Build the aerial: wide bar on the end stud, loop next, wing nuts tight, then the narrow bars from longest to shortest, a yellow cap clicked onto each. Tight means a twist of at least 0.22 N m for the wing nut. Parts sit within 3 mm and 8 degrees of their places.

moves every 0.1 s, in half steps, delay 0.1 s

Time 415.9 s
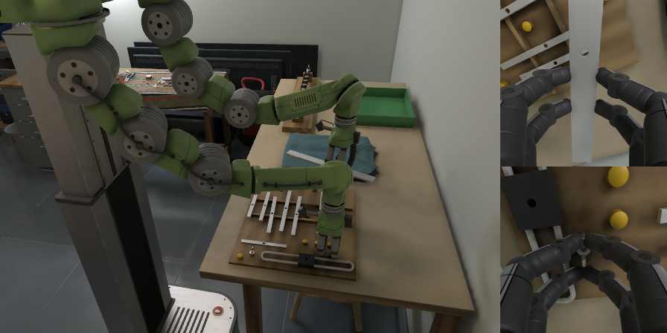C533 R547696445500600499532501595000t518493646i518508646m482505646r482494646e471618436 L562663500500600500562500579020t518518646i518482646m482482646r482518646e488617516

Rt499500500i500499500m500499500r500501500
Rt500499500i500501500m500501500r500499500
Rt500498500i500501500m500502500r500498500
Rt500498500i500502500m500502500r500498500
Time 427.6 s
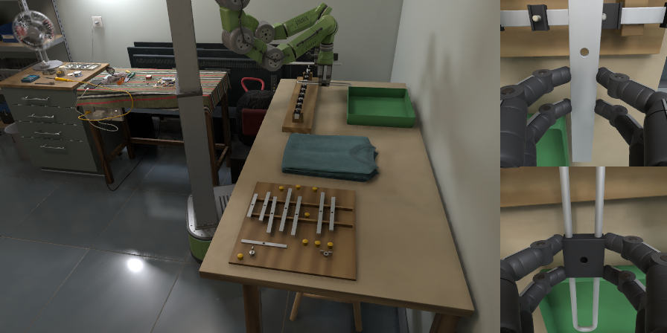C533 R580663687500600500525500597034t518476646i518525646m482525646r482475646e514621649 L585663755500600500525500597020t518518646i518482646m482482646r482518646e511617737

B506534510
B506530509
B505525507
B504520506
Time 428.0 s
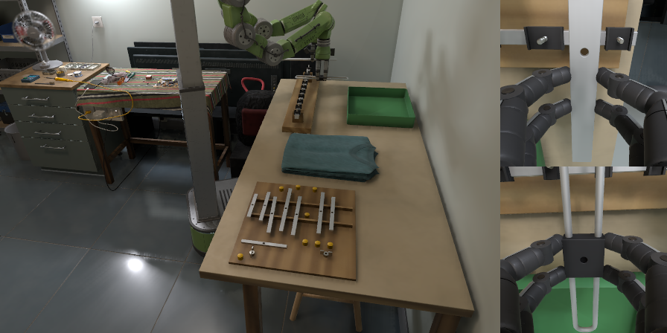C533 R579663705500600500522500598034t518476646i518525646m482525646r482475646e514621665 L582663773500600500522500598020t518518646i518482646m482482646r482518646e509617754

B503516505
B502512504
B501507502
hold
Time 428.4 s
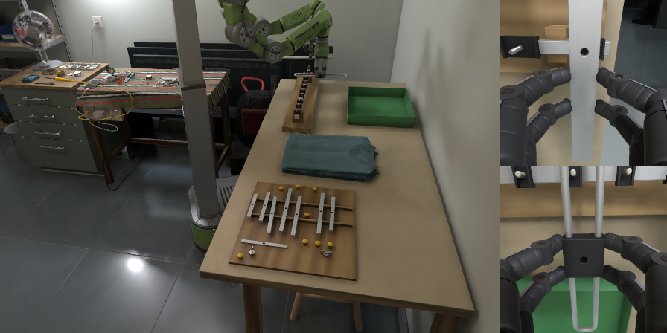C533 R579663713500600500520500598034t518476646i518525646m482525646r482475646e515621674 L581664781500600500521500598020t518518646i518482646m482482646r482518646e507617762

hold
hold
hold
hold
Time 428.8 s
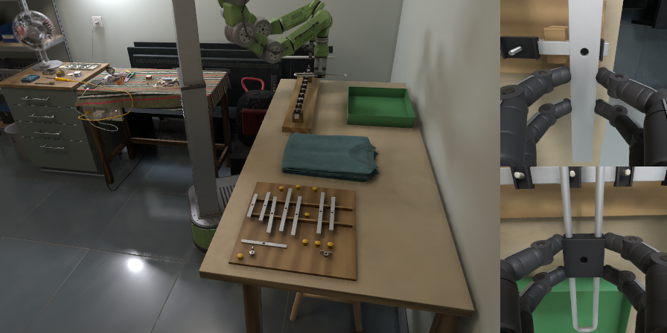C533 R579663712500600500520500598034t518476646i518525646m482525646r482475646e515621674 L581663781500600500521500598020t518518646i518482646m482482646r482518646e507617763

hold
L506514502499500502500
L513530505
L516538504500500504500
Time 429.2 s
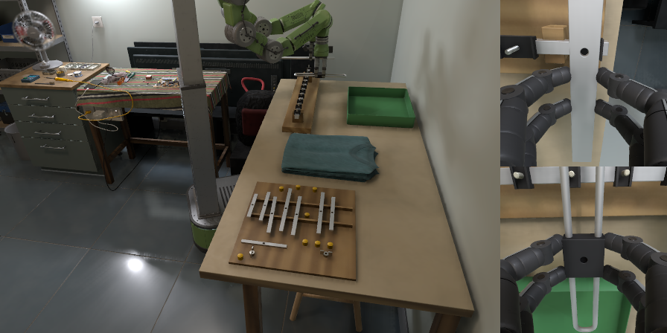C533 R579663713500600500520500598034t518476646i518525646m482525646r482475646e515621674 L582666781499600500521500598020t518518646i518482646m482482646r482518646e508617763

L514534504
L508520501
hold
hold
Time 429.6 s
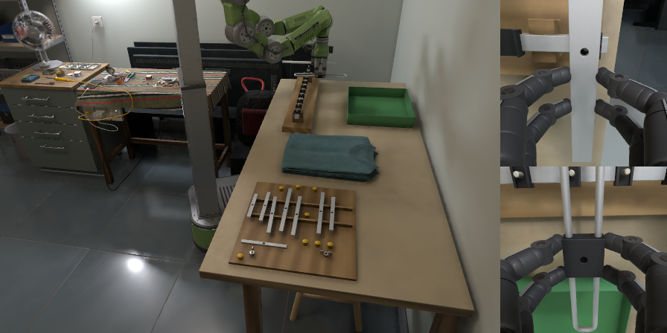C533 R579664712500600500520500598034t518476646i518525646m482525646r482475646e515621674 L585672782497600500521501598020t518518646i518482646m482482646r482518646e511616764

hold
hold
L498510499502502501500
L498522499
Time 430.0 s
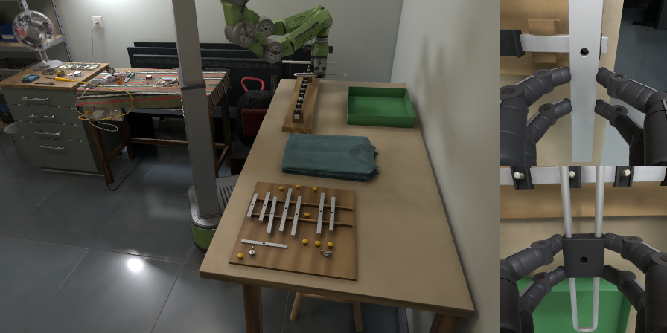C533 R579663712500600500520500598034t518476646i518525646m482525646r482475646e515621674 L585672782498600500521500598020t518518646i518482646m482482646r482518646e511616764

L496526498
L497522497
L496516498
L497508501
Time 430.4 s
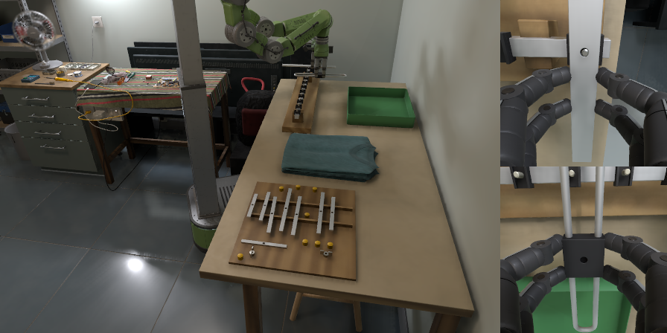C533 R579663712500600500520500598034t518476646i518525646m482525646r482475646e515621674 L585677782497600501521500598020t518518646i518482646m482482646r482518646e511617763

hold
hold
hold
L498498499500500500500
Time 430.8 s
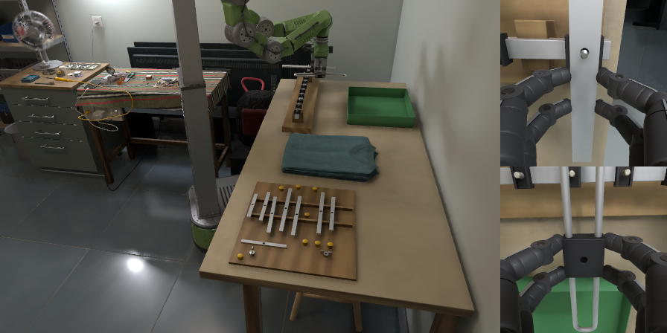C533 R579663712500600500520500598034t518476646i518525646m482525646r482475646e515621674 L585678783497600501521500598020t518518646i518482646m482482646r482518646e511617764

Lt500484493i500524489m500524489r500478491
L498496499t500494498i500509497m500509497r500492497
L498494499t500501500i500499500m500499500r500501500
L498494499t500501500i500499500r500501500
R498498504 L498490499t500502500i500499500m500498500r500501500
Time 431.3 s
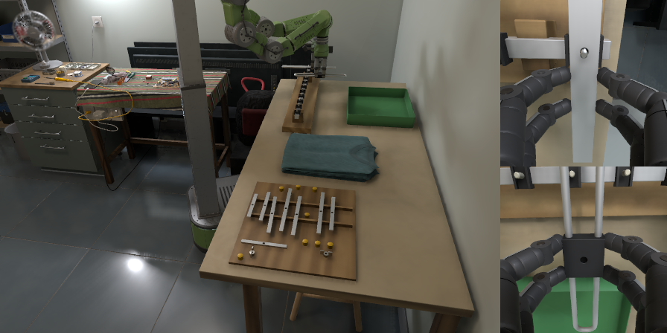C533 R579663712500600500520500598034t518476646i518525646m482525646r482475646e515621674 L585678783497600501521500598023t518519646i518480646m482481646r482520646e511617764

R497498523 L498474499t500502500i500499500m500498500r500501500
R496498546 L497456503500496500500t500502500i500498500m500498500r500502500
R496500576 L486450529500472500500
R496500602 L472458556500448500500t500502500i500498500m500498500r500502500
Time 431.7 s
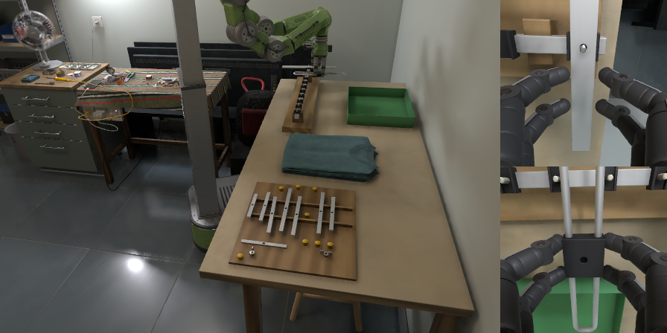C533 R579664719500600500520500598034t518476646i518525646m482525646r482475646e516620677 L584672783498600501519500598027t518522646i518479646m482478646r482521646e511616764

R495500617 L467468575501430498500r500502500
R495498621 L464474582501424498500i500499500
R495498617 L462478582501424498500t500501500i500499500m500499500
R494498608 L467480575501430498500
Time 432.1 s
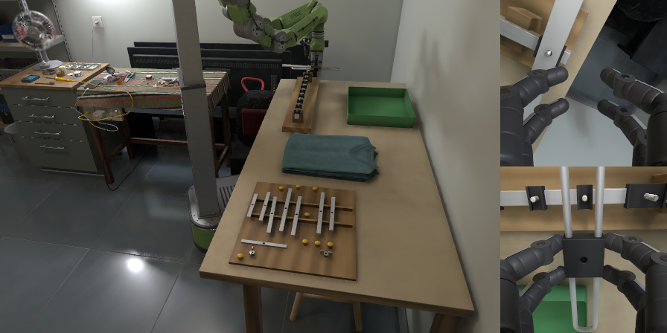C533 R579664743500600499520501598034t518476646i518525646m482525646r482475646e521615690 L578666799499600500470500595030t518523646i518477646m482477646r482523646e508617769

R495498585 L472484556500444500500
R498496558 L482486538500462500500
R497498527 L489492517500480500500
hold
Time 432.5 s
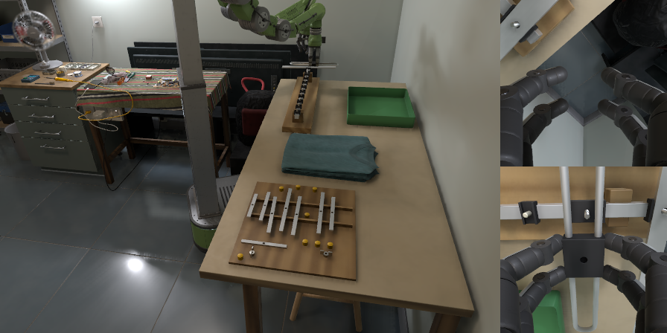C533 R578664760500600499520501598034t518476646i518525646m482525646r482475646e525606702 L573663811500600500438500578031t518524646i518476646m482476646r482524646e506616775

hold
R500496496
Rr500532486
L498498499
